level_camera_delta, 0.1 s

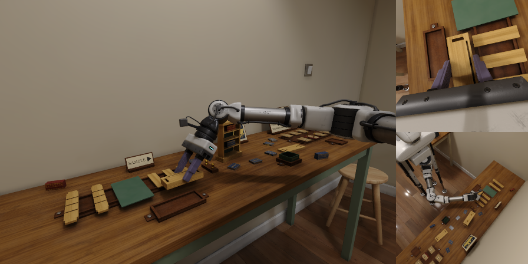R -56 269 543, -54 77 -35, -54 0 84, 45. Base. Camera 1142, -1 25 97, 100 4 0

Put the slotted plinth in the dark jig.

R498502473504500501490 B500500500
